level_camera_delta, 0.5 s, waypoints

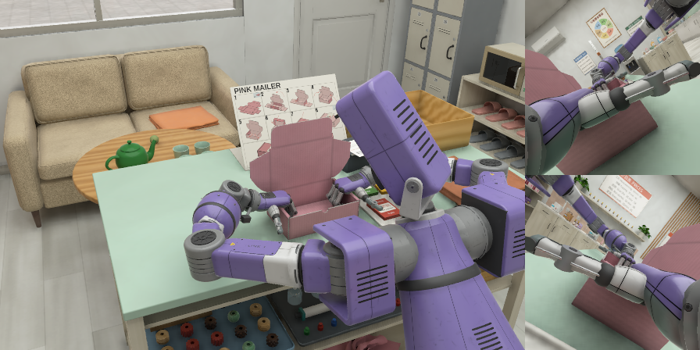R 217 850 1303, -43 88 -17, -82 -47 -33, 14, tips 122 1 31, 19 30 94, 3 29 97, -9 34 97. L 77 848 1248, 44 88 17, -82 47 -32, 11, tips 122 -2 32, 20 -32 96, 9 -25 101, -10 -34 97. Base. Camera 1679, 0 48 88, 100 1 0

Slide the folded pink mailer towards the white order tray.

R501501501500500500501t500500500i500501501m500499498r499500500 L500504498500500500498t500501499i500501499m501503496r500500499 B500500500
